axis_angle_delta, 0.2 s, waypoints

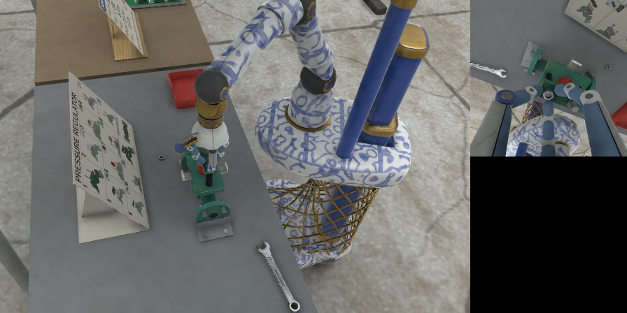R 334 400 222, 0 0 -100, 34 -94 0, 24, tips 0 -20 147, 17 10 146, -18 10 147. Base. Camera 221 1095 1063, 4 -65 -76, -99 -14 7

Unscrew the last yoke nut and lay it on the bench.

position: 0.0 0.0 0.1; rotation: 0.00 0.00 -1.00 16.5; gripper: 2.4; index: 0.0 0.0 0.0; middle: 0.0 0.0 0.0
base: 0.0 0.0 0.0
